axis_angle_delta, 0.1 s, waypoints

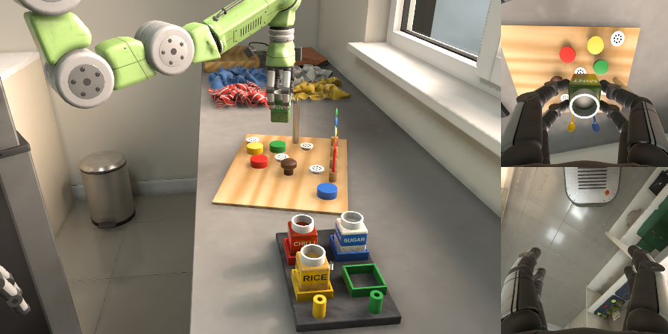R 383 -68 137, 0 0 -100, 0 100 0, 126, tips 18 -74 147, 18 74 147, -18 74 147, -18 -74 147. L 124 693 169, 0 1 -100, -62 78 1, 40, tips 18 28 146, 18 -28 146, -18 -28 146, -18 28 146. Base. Camera 869 -15 508, -69 56 -46, 64 77 -2

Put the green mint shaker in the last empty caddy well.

right position: 0.0 0.0 0.0; rotation: 0.92 -0.39 0.03 0.2
left position: 9.6 -7.1 0.0; rotation: -0.22 -0.11 0.97 2.1; gripper: 2.6; thumb: 0.0 -1.7 -0.5; index: 0.0 2.4 -0.8; middle: 0.0 2.5 -0.8; ring: 0.0 -2.4 -0.8
base: 0.0 0.0 0.0
